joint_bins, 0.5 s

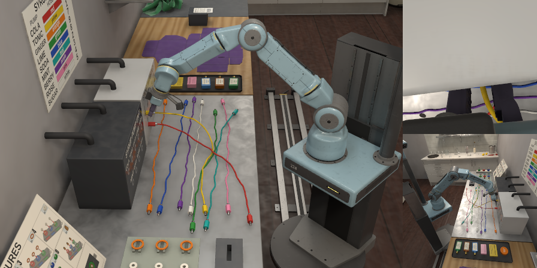R joints 60 42 19 80 -30 42 -1, 504 -500 142, 29 -29 -91, -71 -71 0, 16. Torso joints 516. Base. Camera 1356 788 1128, -53 -62 -58, -74 67 -3

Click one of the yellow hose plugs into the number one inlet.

129 124 128 135 129 124 130 2 128 128 128 128
